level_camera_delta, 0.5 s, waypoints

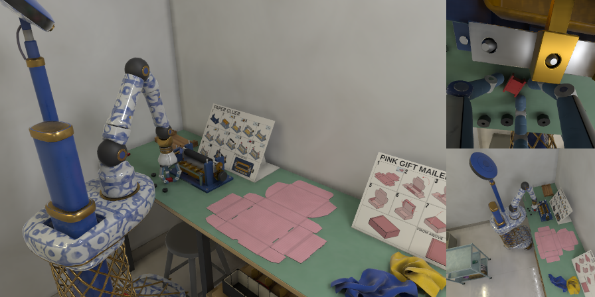R -305 899 1589, 0 100 -1, 37 -1 -93, 37, tips 0 -37 146, 18 11 146, -19 11 147. Base. Camera 915, -2 43 90, 100 6 0

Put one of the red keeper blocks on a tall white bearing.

R500500500500500500488t500509501i496498501m504498501 B500500500
